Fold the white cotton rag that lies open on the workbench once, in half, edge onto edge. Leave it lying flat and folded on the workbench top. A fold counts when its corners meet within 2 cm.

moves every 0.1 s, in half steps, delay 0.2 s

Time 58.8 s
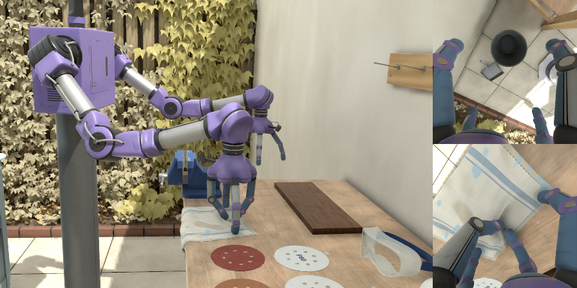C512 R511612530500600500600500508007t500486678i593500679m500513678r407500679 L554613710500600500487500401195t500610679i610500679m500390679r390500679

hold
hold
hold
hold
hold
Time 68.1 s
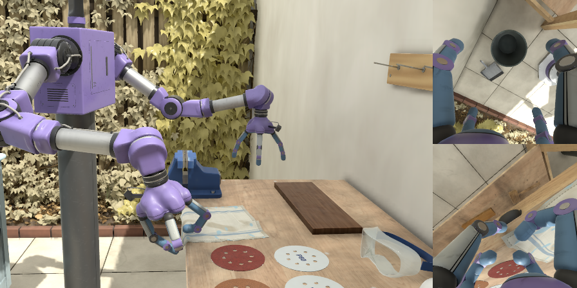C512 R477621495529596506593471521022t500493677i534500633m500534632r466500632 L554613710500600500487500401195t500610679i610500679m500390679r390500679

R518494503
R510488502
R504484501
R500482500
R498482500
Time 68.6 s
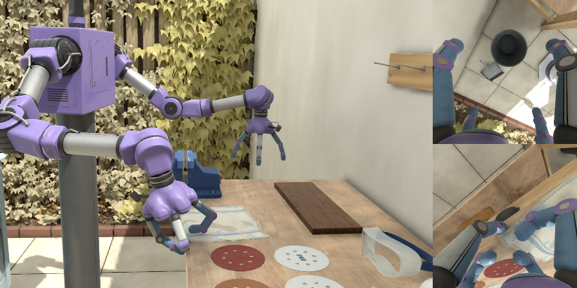C512 R480619495529596506593471521022t500493677i534500633m500534632r466500632 L554613710500600500487500401195t500610679i610500679m500390679r390500679

R498482500
R500482500
R500482500
R502484500
R500490500
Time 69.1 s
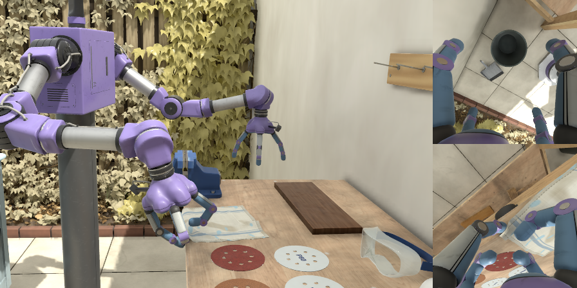C512 R480614495529596506593471521022t500493677i534500633m500534632r466500632 L554613710500600500487500401195t500610679i610500679m500390679r390500679

hold
hold
hold
R502498500
R502494500
hold
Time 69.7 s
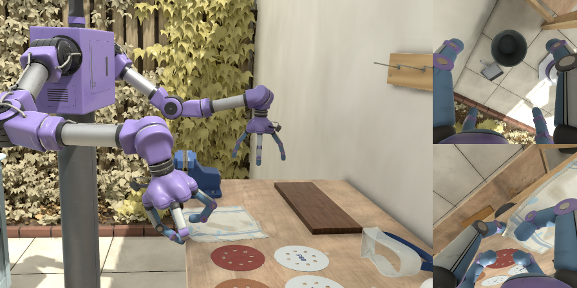C512 R480613495529596506593471521022t500493677i534500633m500534632r466500632 L554613710500600500487500401195t500610679i610500679m500390679r390500679

hold
hold
Rm500494502
hold
Rm500493502
Rm500493502
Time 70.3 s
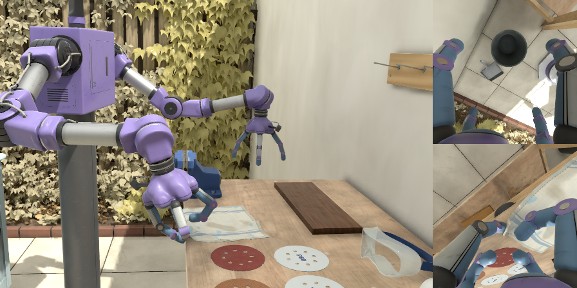C512 R481612495529596506593471521017t500493677i534500633m500529634r466500632 L554613710500600500487500401195t500610679i610500679m500390679r390500679

Rm500493502
Rm500493502
Rm500493501
Rm500494502
Rm500496503
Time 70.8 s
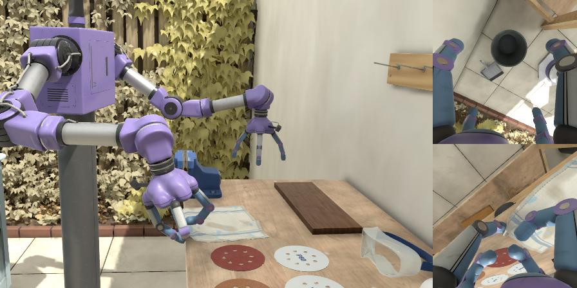C512 R481612495529596506593471521007t500493677i534500633m500519637r466500632 L554613710500600500487500401195t500610679i610500679m500390679r390500679

Rm500499504
Rm500500505
Rm500501505
Rm500501505
Rm500493501
Rm500493501
Rm500493501
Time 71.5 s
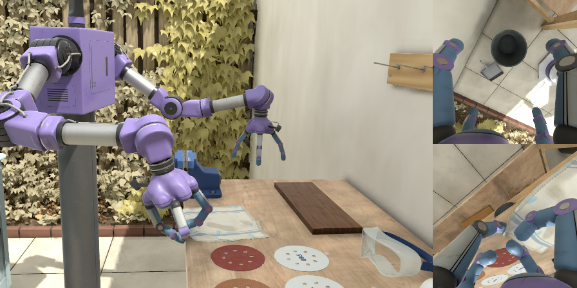C512 R481612495529596506593471521004t500493677i534500633m500517646r466500632 L554613710500600500487500401195t500610679i610500679m500390679r390500679

Rm500493500
Rm500493500
Rm500493500
Rm500493500
Rm500493500
